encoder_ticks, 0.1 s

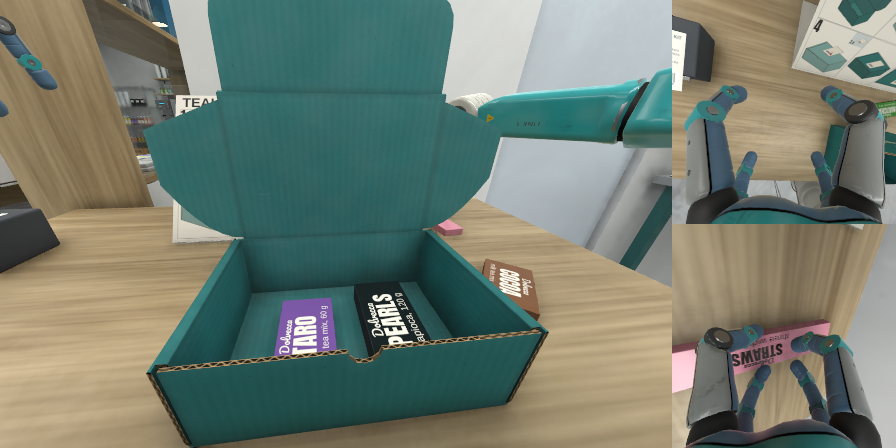R joints 68 37 -52 56 -119 69 -112, 684 -268 29, 39 4 -92, 73 -63 28, 44, tips 0 -38 123, 19 0 120, 0 19 120, -31 0 122. L joints 87 93 -64 126 -84 75 24, 430 318 235, 38 -11 -92, 78 -50 38, 102, tips 0 58 123, 58 0 123, 0 -58 123, -58 0 123. Torso joints 367. Base. Head -4 24. Camera 170 -7 212, 91 -7 -41, -7 -100 0
2824,2469,1454,2687,692,2838,773,44,0,-38,123,19,0,120,0,19,120,-31,0,122,3033,3107,1315,3486,1094,2899,2326,102,0,58,123,58,0,123,0,-58,123,-58,0,123,367,0,0,2048,2001,2322

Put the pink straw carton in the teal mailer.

2825,2469,1454,2686,695,2839,771,41,0,-31,121,21,0,120,0,21,120,-21,-1,119,3033,3106,1315,3485,1094,2899,2326,102,0,58,123,57,0,123,0,-57,123,-58,0,123,367,0,0,2048,2000,2322
